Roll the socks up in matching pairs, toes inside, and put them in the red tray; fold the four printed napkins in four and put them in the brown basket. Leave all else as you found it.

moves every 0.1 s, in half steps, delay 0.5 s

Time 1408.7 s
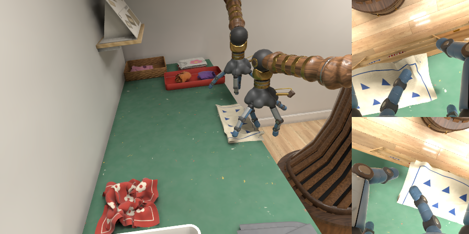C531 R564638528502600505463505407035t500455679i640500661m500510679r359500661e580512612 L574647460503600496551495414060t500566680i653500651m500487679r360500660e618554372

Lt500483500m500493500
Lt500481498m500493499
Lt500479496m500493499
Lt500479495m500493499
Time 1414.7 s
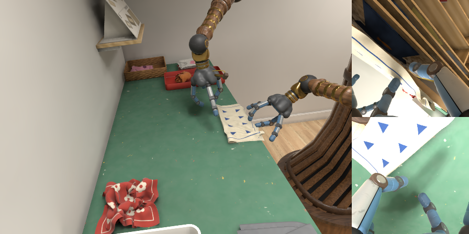C531 R525635502514599501401514492038t500480679i640500661m500537679r359500661e572525579 L579664488422562493561579505036t500510679i639500661m500455679r360500660e659592396

L490490499500500496500
L498482500502502494500
L500480500501502492500
L500480500501500492500
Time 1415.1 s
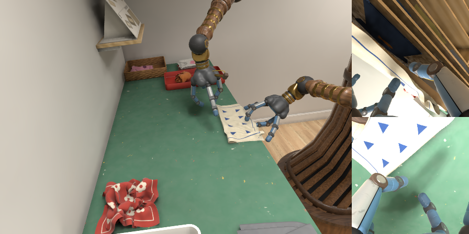C531 R525635502514599501401514492038t500480679i640500661m500537679r359500661e572525579 L575664488421561493561579505036t500510679i639500661m500455679r360500660e659592397

L500480500501498492500
L500480500499500492500
L500480500499500492500
L498480500502500494500
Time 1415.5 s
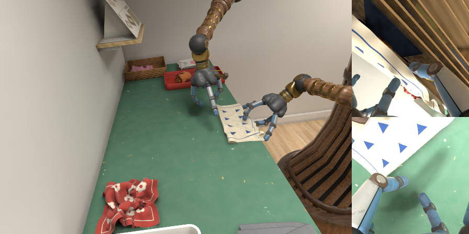C531 R525635502514599501401514492038t500480679i640500661m500537679r359500661e572525580 L574661488424565494565576505036t500510679i639500661m500455679r360500660e658591396

L500488500
Le506504504
hold
hold
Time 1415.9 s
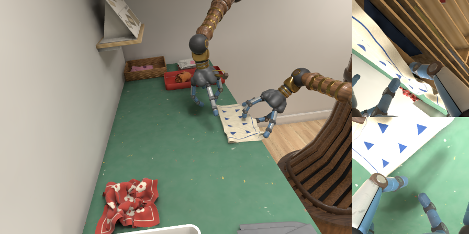C531 R525635502514599501401514492038t500480679i640500661m500537679r359500661e572525579 L573657488428570494569572506036t500510679i639500661m500455679r360500660e658591395

hold
Lm500508501
Lm500507502
Lm500507501
